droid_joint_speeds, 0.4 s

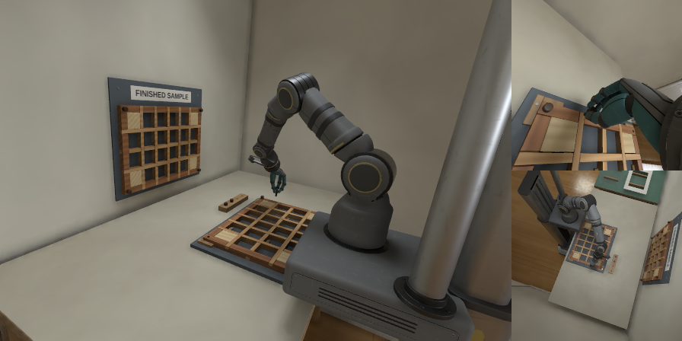R joints 8 46 -32 97 -23 41 102, 385 -337 885, 0 0 -100, -44 -90 0, 6, tips 13 31 104, 21 48 105, 5 50 105. Torso joints 581. Base. Camera 71 606 1236, 39 -88 -27, -90 -43 9

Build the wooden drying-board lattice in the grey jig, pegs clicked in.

[0.03, -0.24, -0.23, 0.56, 0.00, -0.09, 0.31, 1.00, 0.000, 0.000, 0.000, 0.000, 0.000, 0.000, 0.000, 0.000, 0.000, 0.001, 0.000, 0.000, 0.000]
